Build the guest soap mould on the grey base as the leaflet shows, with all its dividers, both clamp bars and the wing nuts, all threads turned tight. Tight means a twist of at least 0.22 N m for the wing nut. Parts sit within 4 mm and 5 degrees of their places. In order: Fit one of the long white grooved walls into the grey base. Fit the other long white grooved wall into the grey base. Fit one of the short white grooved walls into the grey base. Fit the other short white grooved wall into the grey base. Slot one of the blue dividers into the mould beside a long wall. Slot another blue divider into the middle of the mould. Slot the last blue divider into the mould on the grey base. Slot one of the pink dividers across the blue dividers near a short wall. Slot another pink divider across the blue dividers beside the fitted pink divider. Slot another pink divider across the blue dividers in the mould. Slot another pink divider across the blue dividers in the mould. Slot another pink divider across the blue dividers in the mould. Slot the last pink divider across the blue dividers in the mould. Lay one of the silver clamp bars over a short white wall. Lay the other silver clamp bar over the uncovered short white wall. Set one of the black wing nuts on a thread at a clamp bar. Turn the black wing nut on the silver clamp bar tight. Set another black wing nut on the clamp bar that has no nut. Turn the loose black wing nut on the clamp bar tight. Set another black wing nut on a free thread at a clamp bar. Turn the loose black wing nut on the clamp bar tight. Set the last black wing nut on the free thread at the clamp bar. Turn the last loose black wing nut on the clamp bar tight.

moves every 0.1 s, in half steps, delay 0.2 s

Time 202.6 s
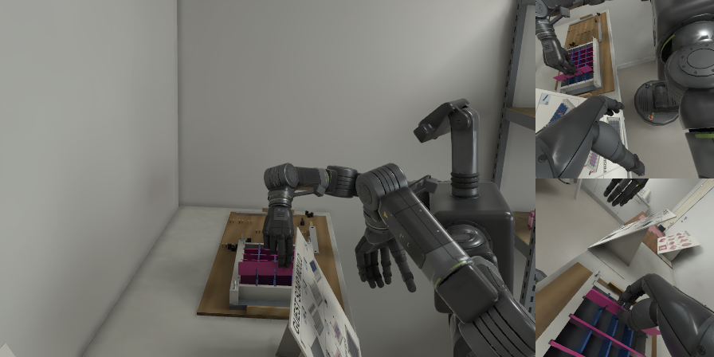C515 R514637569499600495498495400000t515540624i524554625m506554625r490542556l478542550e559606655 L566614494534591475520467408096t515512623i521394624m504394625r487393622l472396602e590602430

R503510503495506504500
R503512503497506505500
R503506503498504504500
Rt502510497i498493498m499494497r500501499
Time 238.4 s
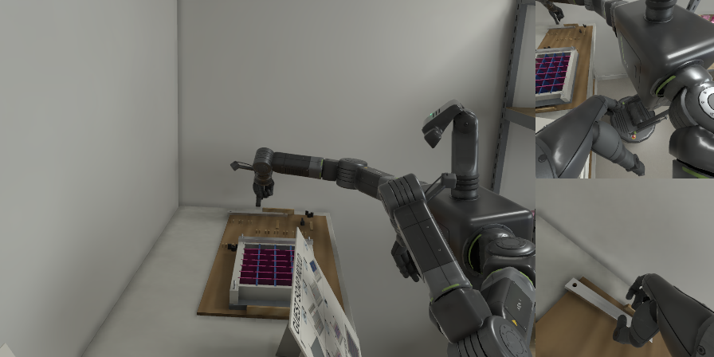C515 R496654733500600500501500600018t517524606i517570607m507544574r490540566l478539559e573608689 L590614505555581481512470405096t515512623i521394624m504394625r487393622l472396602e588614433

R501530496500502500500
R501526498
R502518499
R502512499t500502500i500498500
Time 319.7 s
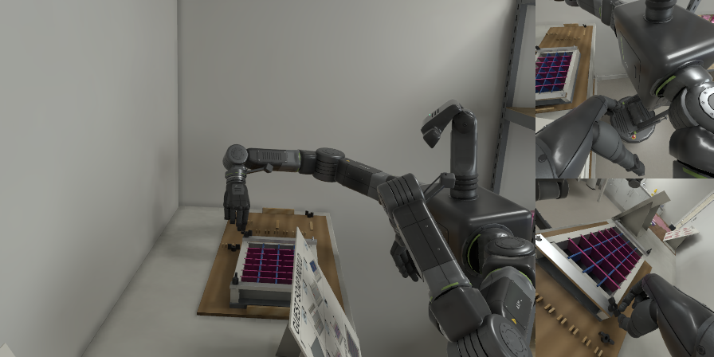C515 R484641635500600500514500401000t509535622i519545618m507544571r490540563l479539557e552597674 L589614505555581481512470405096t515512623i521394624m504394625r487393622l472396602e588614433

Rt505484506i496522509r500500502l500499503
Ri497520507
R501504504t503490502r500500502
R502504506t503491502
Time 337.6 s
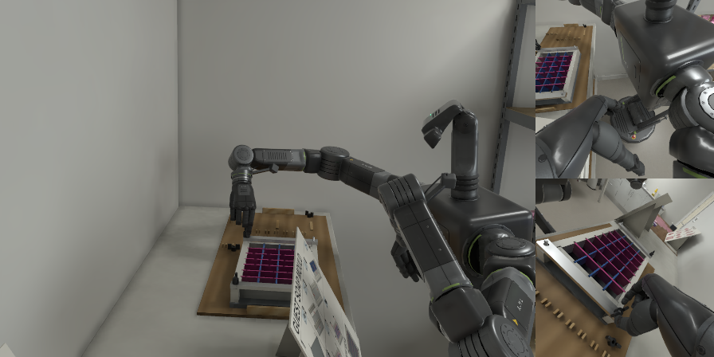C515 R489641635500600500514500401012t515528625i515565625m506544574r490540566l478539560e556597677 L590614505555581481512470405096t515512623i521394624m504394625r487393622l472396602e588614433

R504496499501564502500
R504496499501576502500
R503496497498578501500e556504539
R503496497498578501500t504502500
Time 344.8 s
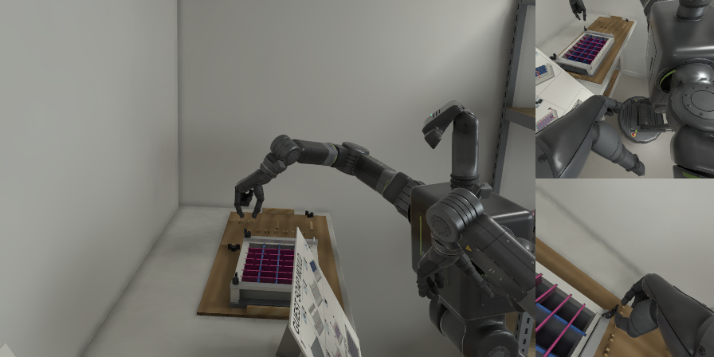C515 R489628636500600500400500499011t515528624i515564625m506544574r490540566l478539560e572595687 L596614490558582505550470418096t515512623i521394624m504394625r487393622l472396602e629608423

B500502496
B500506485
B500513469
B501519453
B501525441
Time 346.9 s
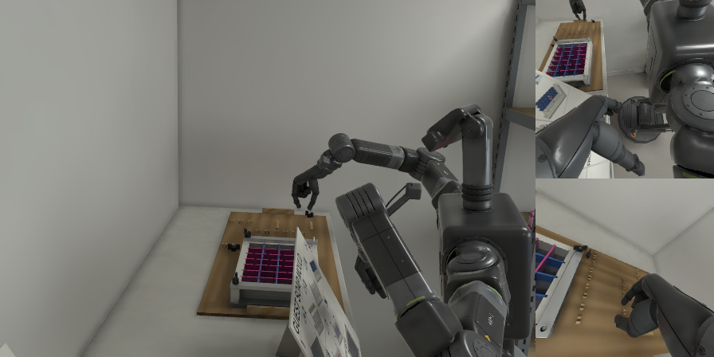C515 R533628662500600500409500541011t515528624i515564625m506544574r490540566l478539560e630595674 L568614484555582480510470405096t515512623i521394624m504394625r487393622l472396602e569608410

R405504465500484500500
R398506463500480500500
R395508463501480502500e408478468
R395514463501480502500e405486462
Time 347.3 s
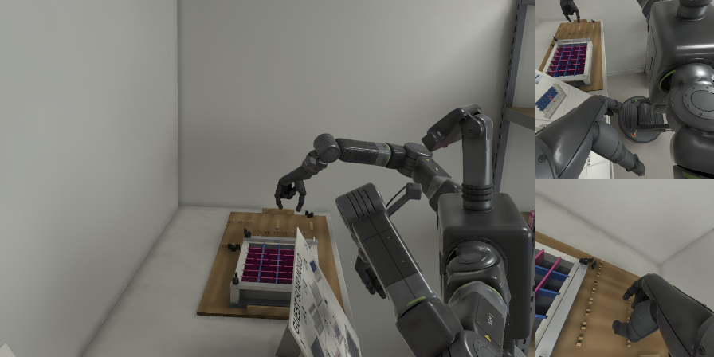C515 R519629658500600499406500533028t515517624i515577625m506544574r490540566l478539560e617591672 L568614484555582480510470405096t515512623i521394624m504394625r487393622l472396602e569608410

R398518463501482502500e410492458
R402530465500482500500
R403534466501482502500
R419550472501482502500
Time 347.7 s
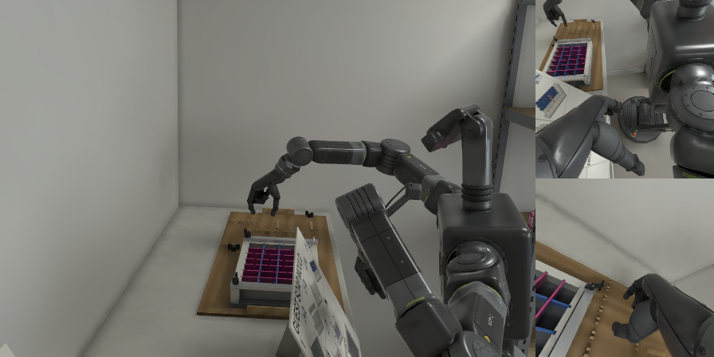C515 R495633650501600500402501519030t515516624i515578625m506544574r490540566l478539560e593588663 L568614484555581480510470405096t515512623i521394624m504394625r487393622l472396602e569608410

R434562477500482503500
R460562487500486503500
R482554494501490502500
R497530500
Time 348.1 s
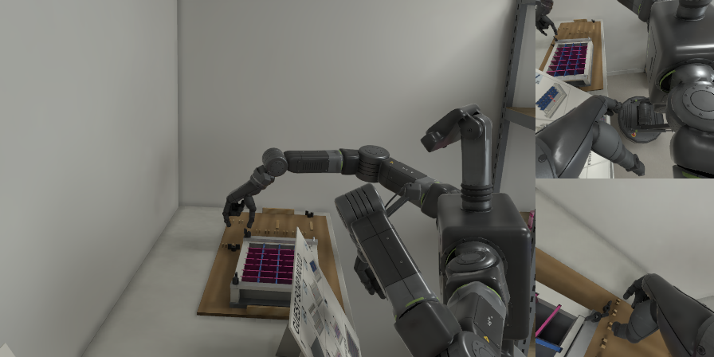C515 R481641645501600500400501508030t515516624i515578625m506544574r490540566l478539560e582593657 L568614484555581480510470405096t515512623i521394624m504394625r487393622l472396602e569608410

hold
hold
hold
hold
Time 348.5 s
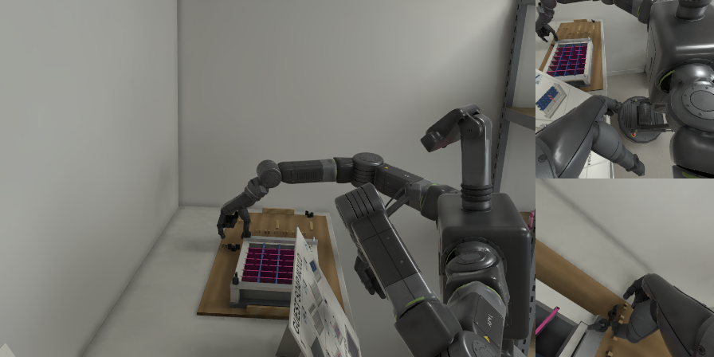C515 R478649645501600501400501503030t515516624i515578625m506544574r490540566l478539560e579597656 L568614484555581480510470405096t515512623i521394624m504394625r487393622l472396602e569608410

hold
hold
R503496503
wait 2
R503498500
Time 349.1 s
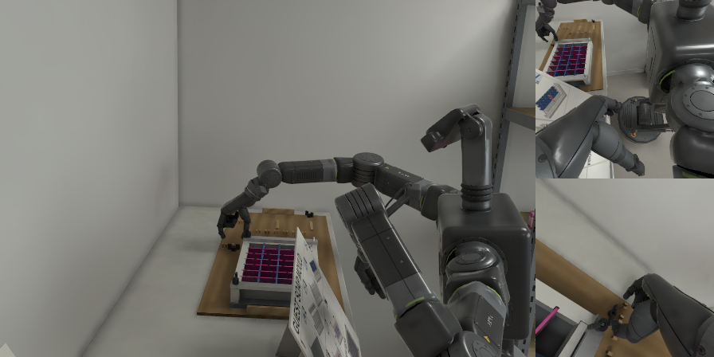C515 R478649645501600501400501503030t515516624i515578625m506544574r490540566l478539560e580597656 L568614484555581480510470405096t515512623i521394624m504394625r487393622l472396602e569608410

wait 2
R511494519498496501500t500506500i500495500e512492508
R522492539498494501500i500489500e524498519
R532490559500492500500e532502525
R534498563500492500500t500504500i500496500
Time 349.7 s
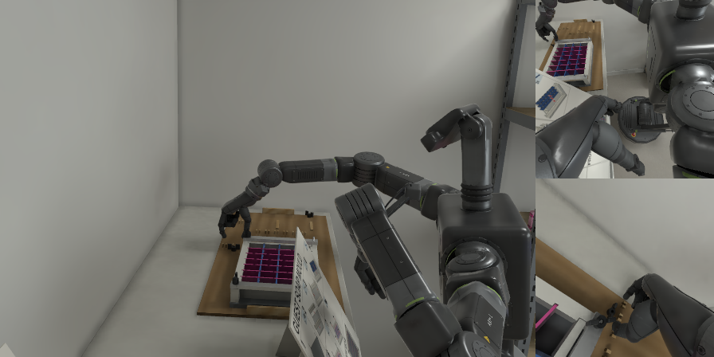C515 R480648648500600500400500502024t515520624i515573625m506544574r490540566l478539560e582596658 L568614484555581481510470405096t515512623i521394624m504394625r487393622l472396602e569608410

R528508555500492500500t500503500i500498500
R518516537500494500500t500503500
R510514518t500504500i500498500
Rt501508498i501491498m500500499r500500499l501500499
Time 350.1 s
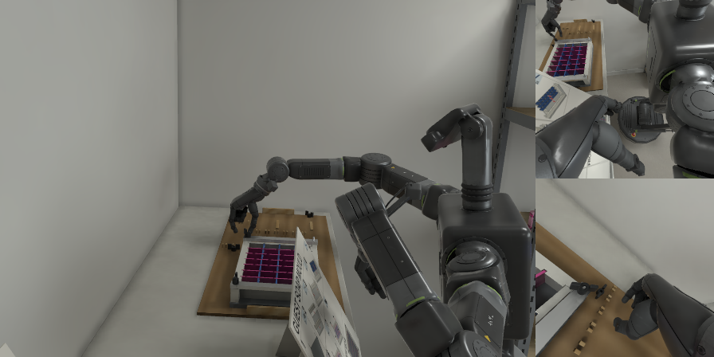C515 R485649658500600500400500497018t515523624i515568625m506544574r490540566l478539560e587598661 L568614484555581480510470405096t515512623i521394624m504394625r487393622l472396602e569608410

R503498500t500501500i500499500m500500501r500499500l501500500
Rt500506499i500494499m500500499r500500499
Rt501515496i502486496m500500497r500500497l500500498
R498490491t499492501i499510501m500500501r499500500l500499500
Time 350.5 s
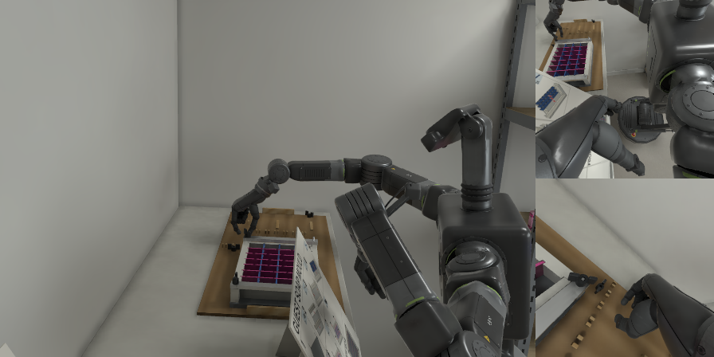C515 R486651659500600501400500496011t516528624i516564625m506544574r490540566l479539559e587599662 L568614484555581480510470405096t515512623i521394624m504394625r487393622l472396602e569608410

R491476477500504500500t499482502i499519502m500500502r500500501
R481468456500506500500
R473476437500508500500l500500501
R470492434500508500500
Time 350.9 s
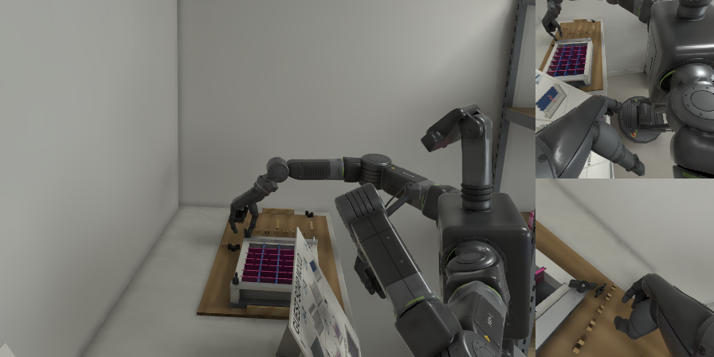C515 R484648657500600500400500498022t515521624i515573626m506544574r490540566l479539559e587599661 L568614484555581480510470405096t515512623i521394624m504394625r487393622l472396602e569608410

R477510448i500501500e472492476
R488516471500504500500
R498510488
hold
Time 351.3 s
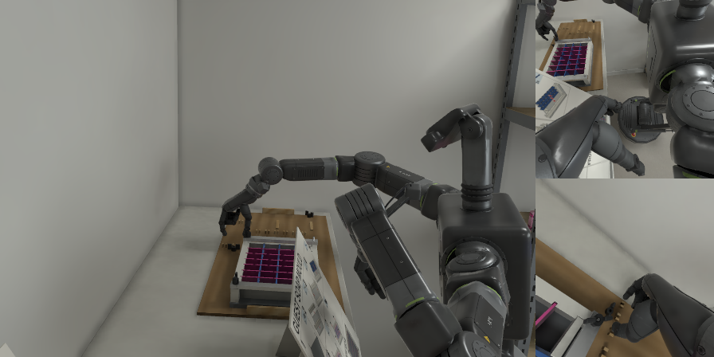C515 R478648645501600501400501502030t515516625i515578626m506544575r490540566l479539560e580596656 L567614484555581480510470405096t515512623i521394624m504394625r487393622l472396602e569608410

hold
hold
R511494519500496500500t501504500i500497500
R521492540500490500500t501509500i500491500
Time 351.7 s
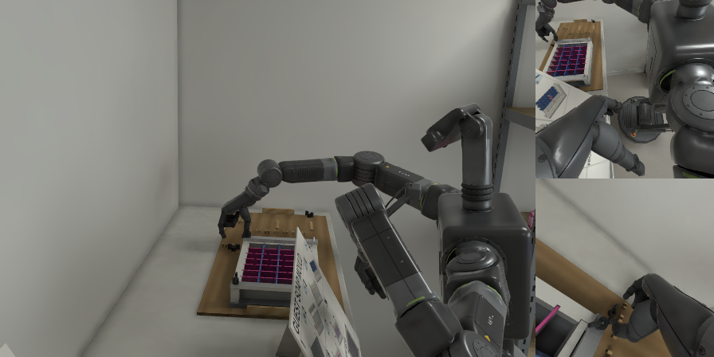C515 R478649645501600501400501503030t515516625i515578626m506544575r490540566l479539560e580596656 L568614484555581480510470405096t515512623i521394624m504394625r487393622l472396602e569608410

R530494561500488500500t500505499i500496499
R531500565498486501500t501517496i502484496m500500498r500500498l500501498
R526508556498488501500t500503500i500496500m499500500r499500500l500501500
R518514537500490500500t499501501m499500500r500500501
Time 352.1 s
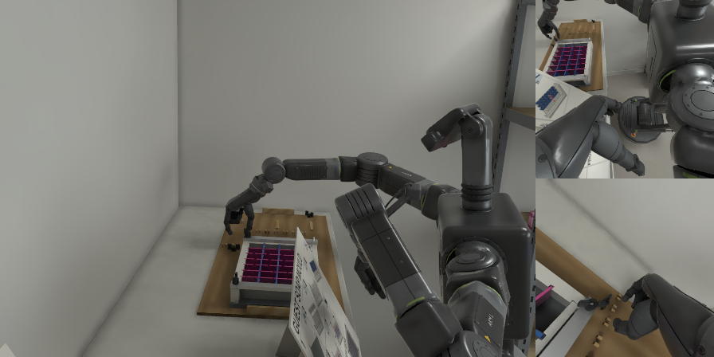C515 R482648653501600501400501496020t515523624i515571625m506544575r490540566l479539560e583597659 L568614484555581480510470405096t515512623i521394624m504394625r487393622l472396602e569608410

R510512518t500499501i500500501m500500501r500500501
Rt501519494i502482494m501500498r500500498l501500498
R503498500t500504499i500496499m501500500r500500499l501499500
Rt500495502i499506502m500500501r500500501
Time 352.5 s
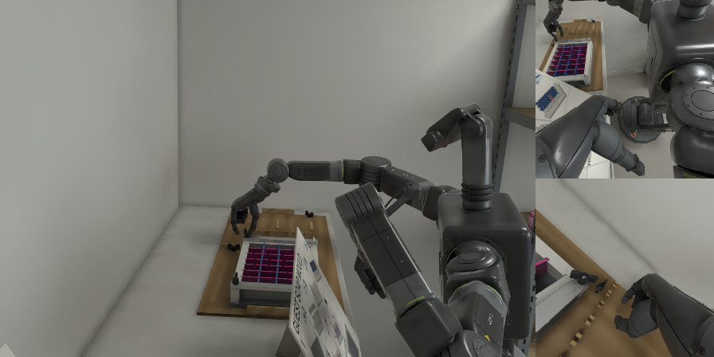C515 R485650659501600500400501491011t515528624i516565625m506543574r490540566l478540560e587601662 L568614484555581480510470405096t515512623i521394624m504394625r487393622l472396602e569608410

Rt499489503
R498490491500502500500t500489501i499511501r500500501
R491476477500506500500t500487500i500512500
R480468454500510500500e483476483
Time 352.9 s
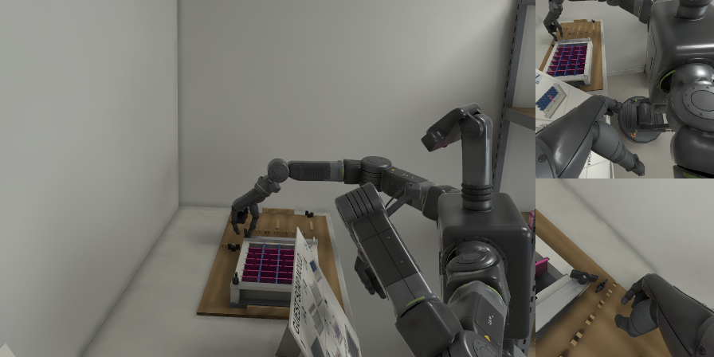C515 R486650659501600501400501491014t515527624i515567625m506543575r490540566l479539560e587600662 L568614484555581480510470405096t515512623i521394624m504394625r487393622l472396602e569608410

R471476435500514500500i500506500e470472473
R472494432500512500500e468480472
R479508447501510502500
R490516472
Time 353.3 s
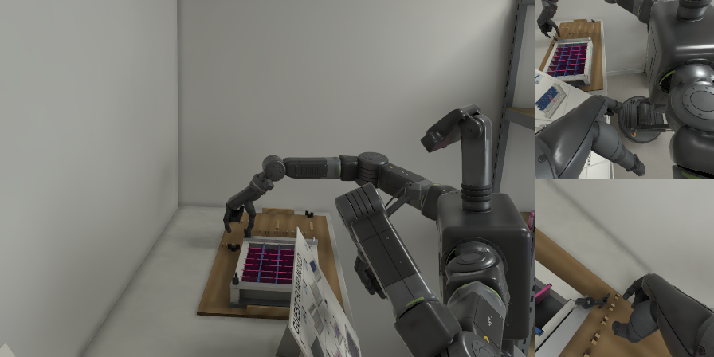C515 R481646650501600500400501498029t515516624i515577625m506543575r490540566l479539560e583597659 L568614484555581480510470405096t515512623i521394624m504394625r487393622l472396602e569608410

R497510490500504500500
hold
hold
hold
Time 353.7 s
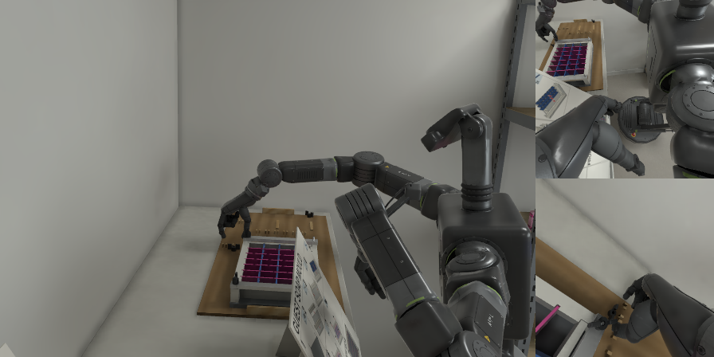C515 R478649645501600501400501502030t515516624i515578625m506543575r490540566l479539560e580596656 L568614484555581480510470405096t515512623i521394624m504394625r487393622l472396602e569608410

R503510500498500501500
R504522499
R504530502
R503526500
R501518502
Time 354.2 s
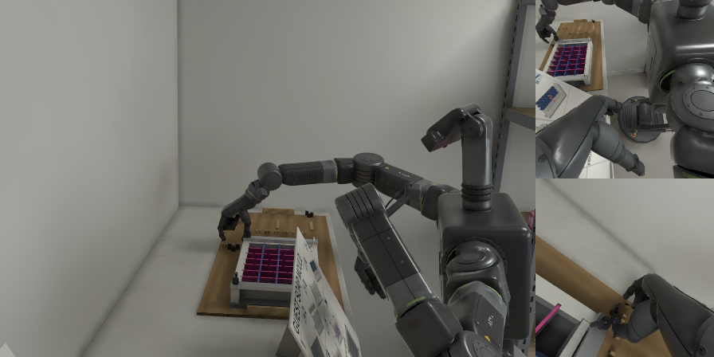C515 R478652645500600500400500502030t515516624i515578625m506543575r490540566l479539560e580597656 L568614484555581480510470405096t515512623i521394624m504394625r487393622l472396602e569608410

R503512500t500503500i500498500
R503506500t500505500i500495500
R503504500t500505500
Rt500504500i500495500
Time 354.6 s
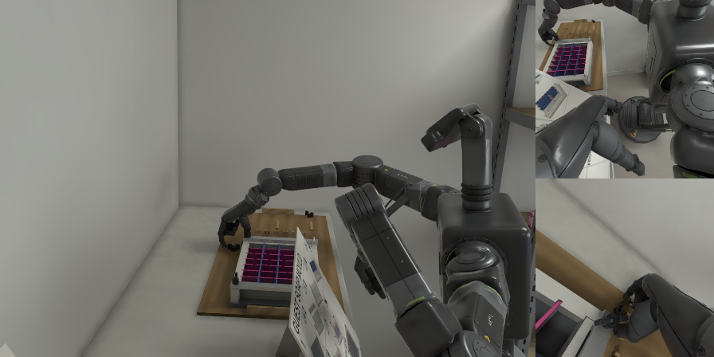C515 R479656645500600500400500502028t515517624i515577625m506543575r490540566l479539560e580599656 L568614484555581480510470405096t515512623i521394624m504394625r487393622l472396602e569608410

Rt500504500i500496500
Ri500495500
Rt500501500i500497500
Rt500506499i500494499m500500498r500500498l500501498
Rt501510498i501490498m500500497r500500497l500500497
Rt501510498m500500497r500500497
R502486499t501512498i501488497m500500497r500500497l501500497
